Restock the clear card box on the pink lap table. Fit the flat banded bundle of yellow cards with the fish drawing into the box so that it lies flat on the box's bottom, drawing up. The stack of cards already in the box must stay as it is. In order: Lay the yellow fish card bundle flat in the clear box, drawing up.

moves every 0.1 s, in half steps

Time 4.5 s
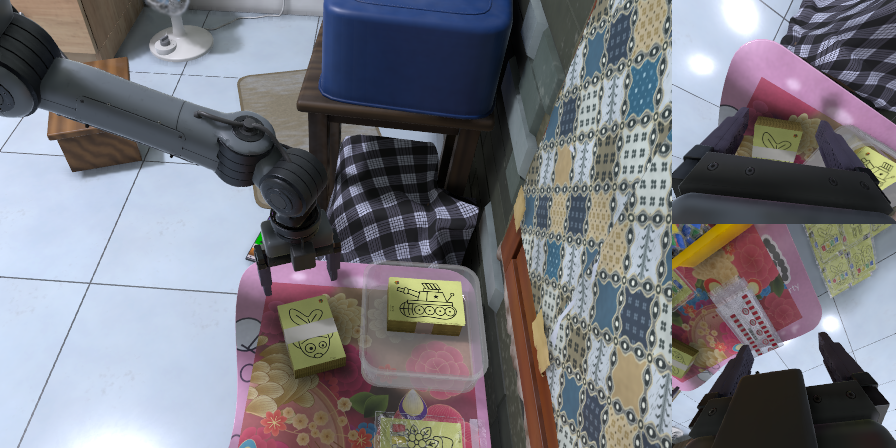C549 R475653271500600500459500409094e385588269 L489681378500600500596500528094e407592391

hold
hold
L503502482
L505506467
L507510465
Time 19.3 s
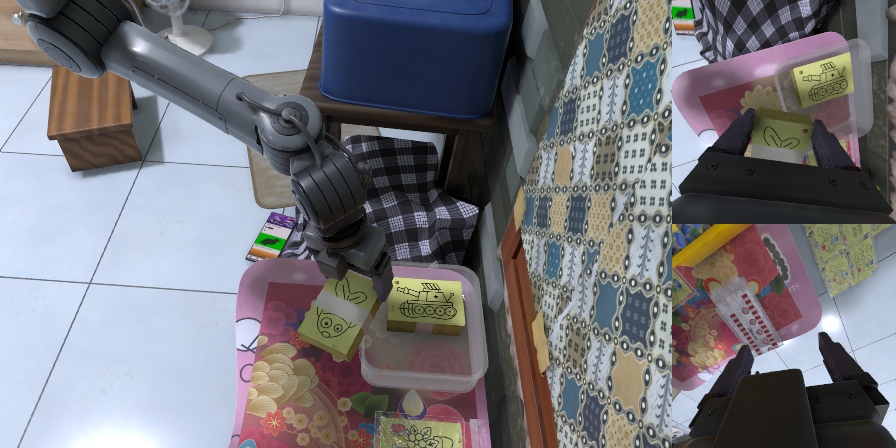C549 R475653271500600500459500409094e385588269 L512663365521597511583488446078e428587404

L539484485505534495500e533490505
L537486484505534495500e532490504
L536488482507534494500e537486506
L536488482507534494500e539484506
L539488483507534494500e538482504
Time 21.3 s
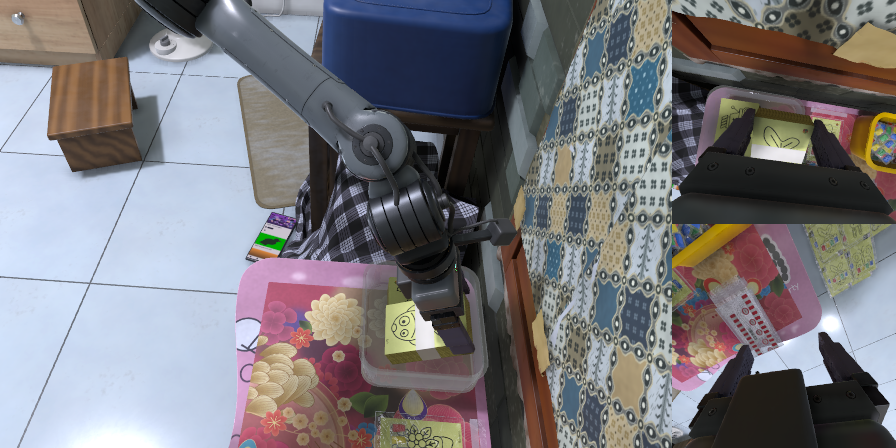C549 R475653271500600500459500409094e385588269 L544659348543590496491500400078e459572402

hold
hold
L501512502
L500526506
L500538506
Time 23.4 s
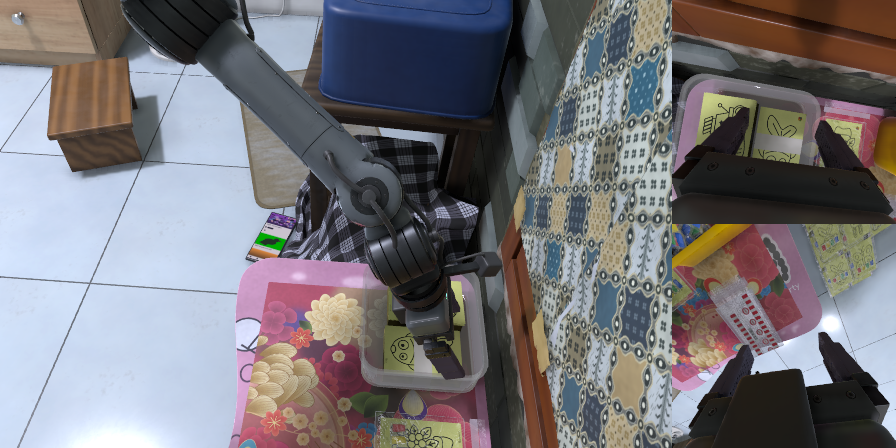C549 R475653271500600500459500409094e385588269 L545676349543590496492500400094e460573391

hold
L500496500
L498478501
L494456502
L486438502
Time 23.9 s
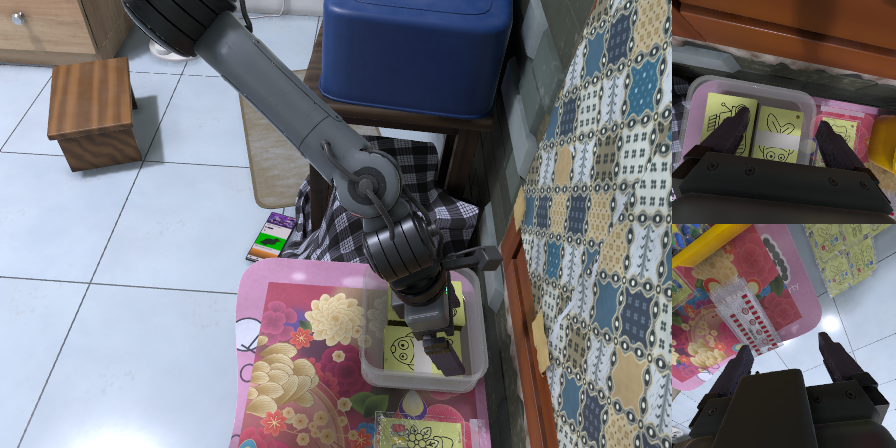C549 R475653271500600500459500409094e385588269 L544671348543590496491500400094e460573396

L477428498e479500558
L462430496
L450440493
L452456492
L463474496
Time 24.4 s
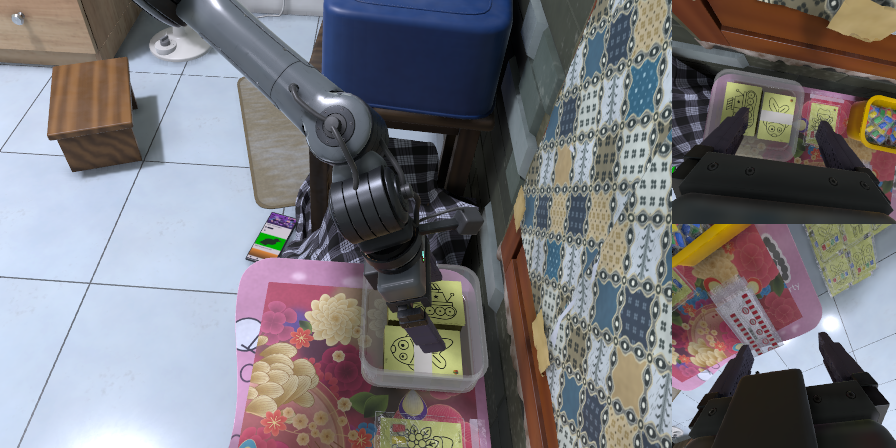C549 R475653272500600500459500409094e385588269 L534655348544590496491500400094e453573410

L482488497
L495496497
hold
hold
hold
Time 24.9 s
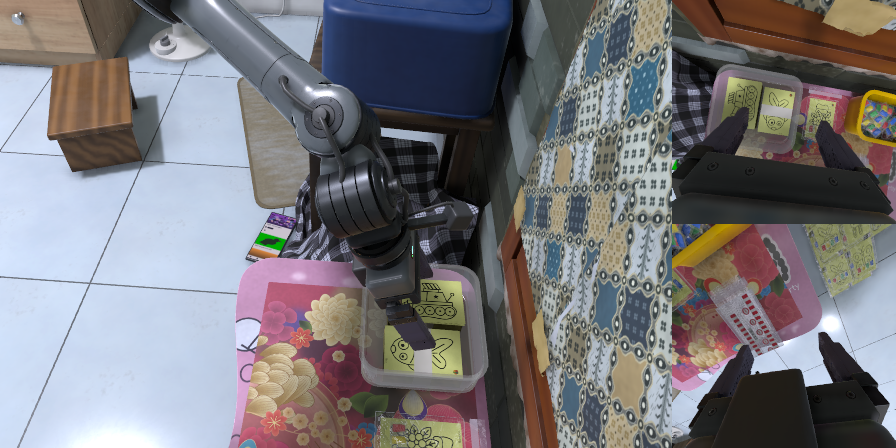C549 R475653271500600500459500409094e385588269 L531652347543590496492500400094e452573412

hold
hold
hold
hold
hold
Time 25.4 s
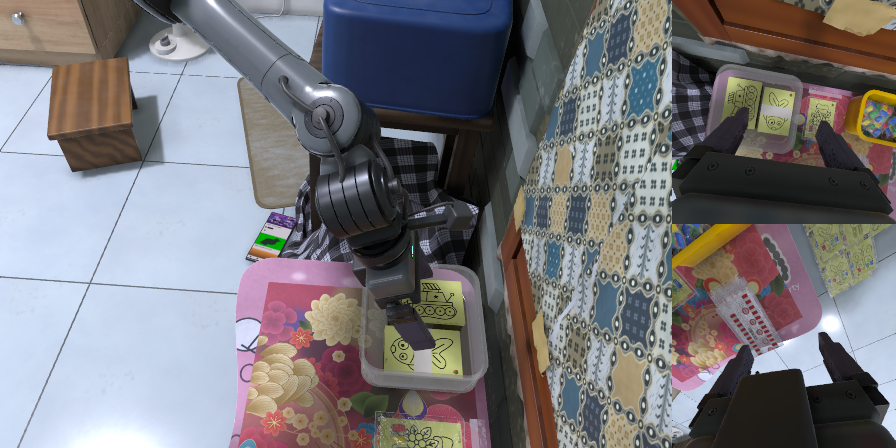C549 R475653271500600500459500409094e385588269 L531652347543590496491500400094e452573412

hold
hold
hold
hold
hold
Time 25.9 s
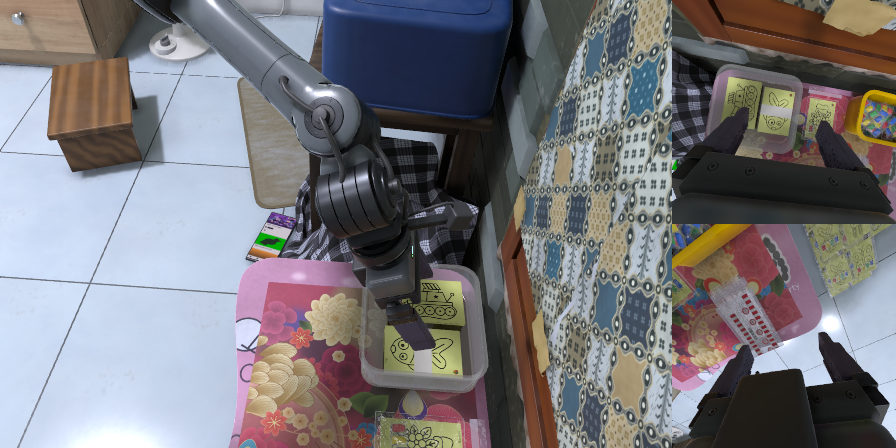C549 R475653271500600500459500409094e385588269 L531652347543590496491500400094e452573412

done
